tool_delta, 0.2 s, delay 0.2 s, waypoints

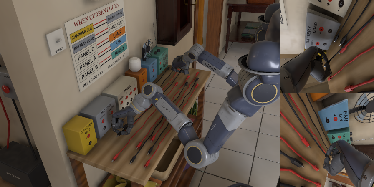R 189 717 1384, 26 83 49, -89 0 46, 1, tips 18 35 106, 20 58 108, 7 45 63, -10 42 56, -22 42 51. L -141 717 841, -26 83 -50, 89 0 -46, 1, tips 18 -35 106, 20 -58 108, 6 -45 63, -10 -43 56, -22 -42 51. Base. Camera 757, -4 52 85, 100 7 0

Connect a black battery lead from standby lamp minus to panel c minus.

R486433490500492500499t502511494i501489494m500499501r500501500l501500500 L486581492500492501499t501491495i501511493m500501501r500500500l500500501 B500500500
